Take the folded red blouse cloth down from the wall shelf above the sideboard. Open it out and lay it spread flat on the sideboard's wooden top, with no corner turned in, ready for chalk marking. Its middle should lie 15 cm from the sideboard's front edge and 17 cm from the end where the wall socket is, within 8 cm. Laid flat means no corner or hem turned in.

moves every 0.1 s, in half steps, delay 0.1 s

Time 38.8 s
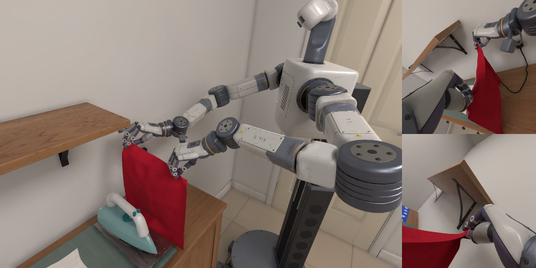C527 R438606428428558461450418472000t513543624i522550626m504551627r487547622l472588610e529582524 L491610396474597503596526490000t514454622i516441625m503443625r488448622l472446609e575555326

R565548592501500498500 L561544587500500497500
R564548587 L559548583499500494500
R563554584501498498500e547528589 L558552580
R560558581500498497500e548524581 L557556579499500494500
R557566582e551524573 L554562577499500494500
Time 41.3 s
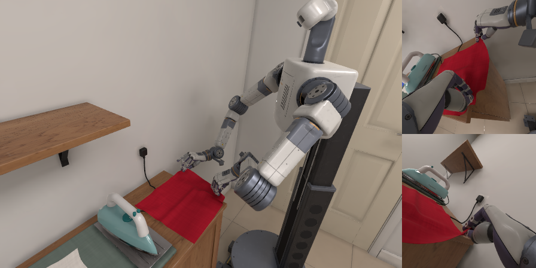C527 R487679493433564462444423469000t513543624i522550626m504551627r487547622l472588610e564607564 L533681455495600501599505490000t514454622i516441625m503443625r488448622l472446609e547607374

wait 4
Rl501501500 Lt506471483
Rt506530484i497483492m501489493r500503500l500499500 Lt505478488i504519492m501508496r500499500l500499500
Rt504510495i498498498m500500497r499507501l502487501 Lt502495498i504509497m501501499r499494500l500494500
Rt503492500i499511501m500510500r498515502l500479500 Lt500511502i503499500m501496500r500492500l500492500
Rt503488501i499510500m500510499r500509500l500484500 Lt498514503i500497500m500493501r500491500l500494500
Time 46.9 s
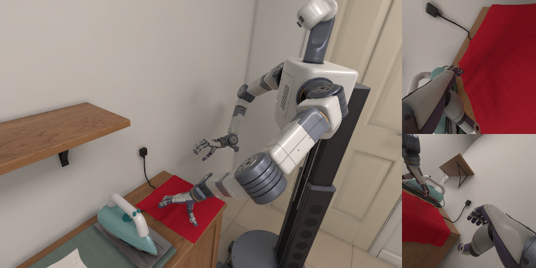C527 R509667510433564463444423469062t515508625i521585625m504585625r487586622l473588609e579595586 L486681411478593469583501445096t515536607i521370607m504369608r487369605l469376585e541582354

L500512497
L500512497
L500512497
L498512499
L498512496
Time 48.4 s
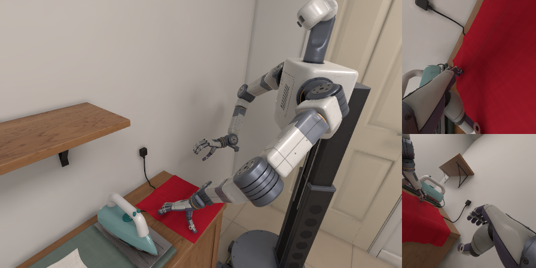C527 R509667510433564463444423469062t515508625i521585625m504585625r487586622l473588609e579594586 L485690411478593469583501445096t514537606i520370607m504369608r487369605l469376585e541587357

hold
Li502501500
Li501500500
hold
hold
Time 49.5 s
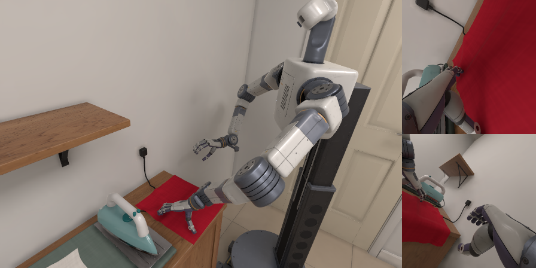C527 R509667511433564463444423469062t515508625i521585625m504585625r487586622l473588609e579594586 L484689409478593470583501444096t515537606i521369606m504369608r487369605l469376585e541586357

L472502460i500502501
L472502460t500499500
L474504464
L483504476i500502502
Lt500499501
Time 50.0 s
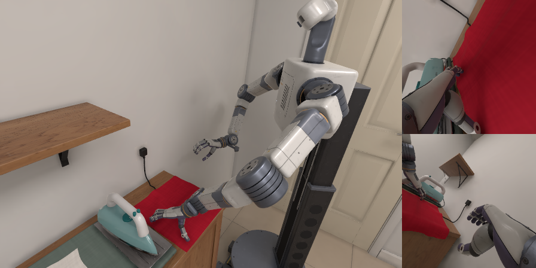C527 R509667510433564463444423469062t515508625i521585625m504585625r487586622l473588609e579594586 L478690400478593470583501444096t515537605i521369606m504369608r487369605l469376585e542585355

hold
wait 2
Lt500499501i499503502
hold
hold
Lt500499501
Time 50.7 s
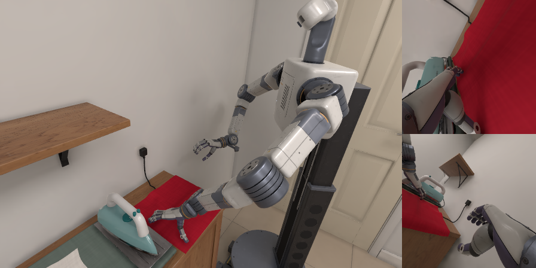C527 R509667511433564463444423469062t515508625i521585625m504585625r487586622l473588609e579594586 L478690400478593470583501444096t515537606i520370607m504369608r487369605l469376585e542585354

Lt500499501i501502502
L500500500t500499502
L502480501
L505454503
L514434508503498500500t501500500e502454472
L528426512504496498500t500500499i500499499e506448467
L542420517508494496500
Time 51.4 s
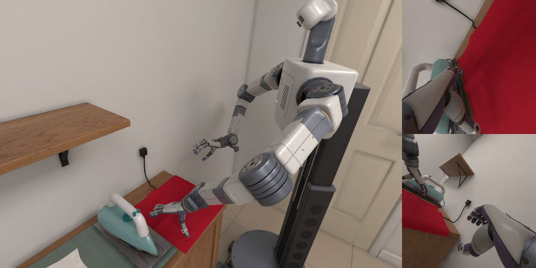C527 R508667510433564463444423469062t515508625i521585625m504585625r487586622l473588609e579594586 L479682400478593470583501444096t515536607i521372608m504369608r487369605l469376585e543580351

L554416521510490492500
L561414521513488492500i500499499
L563414522514488490500
L564414523514488490500e531460466
L564414523513488492500e529458469
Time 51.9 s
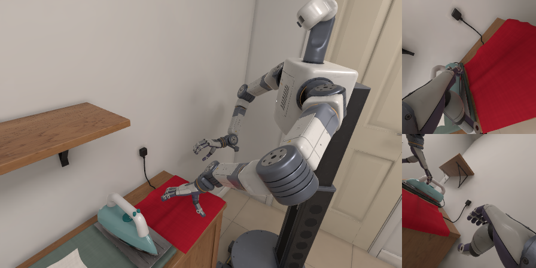C527 R509667510433564462444423469062t515508625i521585625m504585625r487586622l473588609e579595586 L494660406486597479588502452096t515536606i521370607m504369608r487369605l469376585e549569341

L564414523513488492500
L564416523513488492500
L563414522513488492500
L561418521511488491500
L541444514507492493500
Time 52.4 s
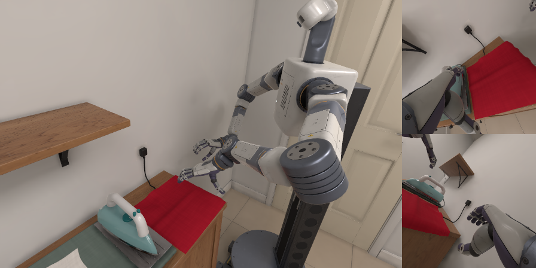C527 R509667510433564462444423469062t515508625i521585625m504585625r487586622l473588609e579594586 L510638412494599489592501462096t515536606i521370607m504369608r487369605l469376585e557560334

L519476508
L503496502501500498500
hold
L498502499
hold
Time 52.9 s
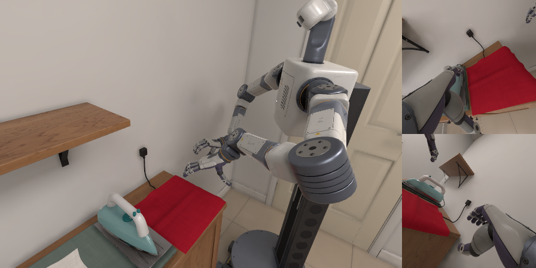C527 R509667510433564463444423469062t515508625i521585625m504585625r487586622l473588609e579594586 L514633413497600491593500464096t515536606i521370607m504369608r487369605l469376585e560558332

hold
hold
hold
hold
hold
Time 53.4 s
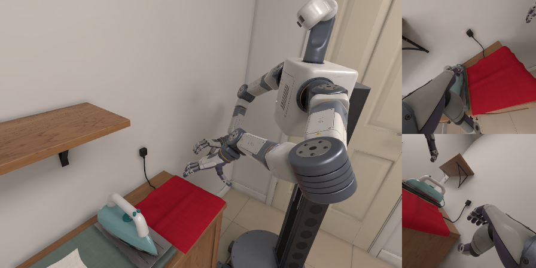C527 R509667510433564463444423469062t515508625i521585625m504585625r487586622l473588609e579594586 L514633413497600491593500464096t515536606i521370607m504369608r487369605l469376585e560558332

hold
hold
hold
hold
hold
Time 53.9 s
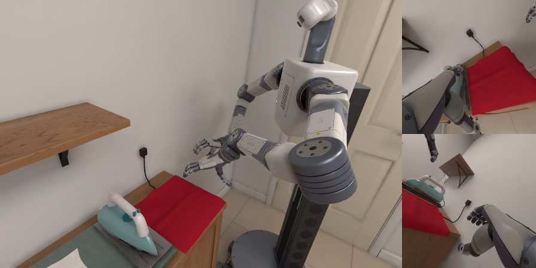C527 R509667510433564463444423469062t515508625i521585625m504585625r487586622l473588609e579594586 L514633413497600491593500464096t515536606i521370607m504369608r487369605l469376585e560558332

done
